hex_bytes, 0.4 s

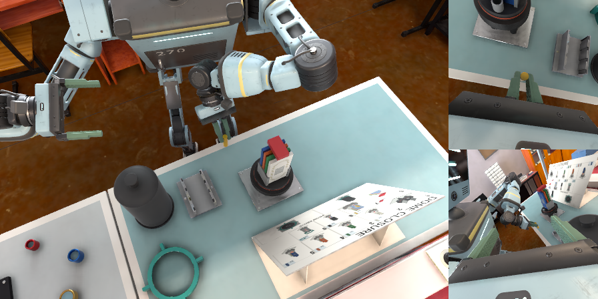R -328 603 432, 96 23 18, 10 31 -95, 110. L -40 873 504, 24 83 -51, -91 1 -41, 14. Base. Camera 951, -4 88 46, 100 5 0

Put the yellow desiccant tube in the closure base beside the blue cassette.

800800800800800800000BC25CF70B800800800FFF800800800
